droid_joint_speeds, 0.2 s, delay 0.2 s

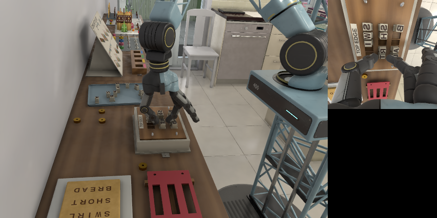R joints 54 45 64 127 -53 51 -128, 529 -23 87, -12 1 -99, -99 10 12, 21, tips 0 -24 176, 30 110 169, 0 21 178, -30 109 169. Torso joints 531. Base. Camera 728 715 545, -23 -84 -48, -97 23 7

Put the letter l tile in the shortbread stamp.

[0.36, -0.02, -0.06, -0.08, 0.07, -0.01, 0.04, 0.87, 0.000, 0.000, 0.000, 0.000, 0.006, -0.005, 0.000, 0.000, 0.000, 0.000, 0.008, -0.010, 0.001, 0.000, 0.000, 0.00]
